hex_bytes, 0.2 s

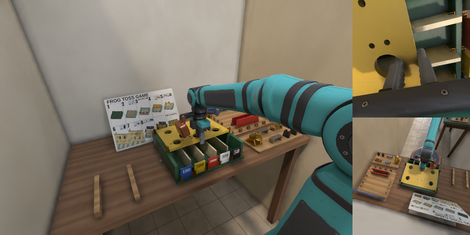R 93 453 677, 4 100 -2, 41 -4 -91, 21. Base. Camera 1354, -2 43 90, 100 6 0

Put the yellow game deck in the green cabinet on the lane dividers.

8007F08357E87DD80FFFF800800800
